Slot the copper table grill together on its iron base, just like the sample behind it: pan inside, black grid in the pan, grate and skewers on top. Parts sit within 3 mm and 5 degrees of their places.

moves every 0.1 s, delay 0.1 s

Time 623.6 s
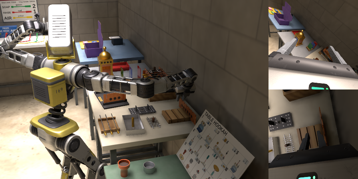C524 R567685635488588546597500525026e513637571 L379598720563523574577471444110e290628701

R502507499
R500504500
hold
hold
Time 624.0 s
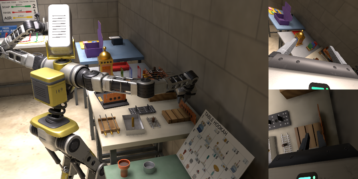C524 R568688635488588545597500525026e513638572 L378598720563523574577471444110e290628701

hold
R504500501
R509502503
R517505506
R523509507
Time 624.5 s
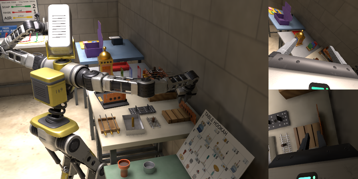C524 R570688635488588545597500525026e514638574 L378598720563523574577471444110e290628701

R519517505
R510524502
R503525500
R501521500
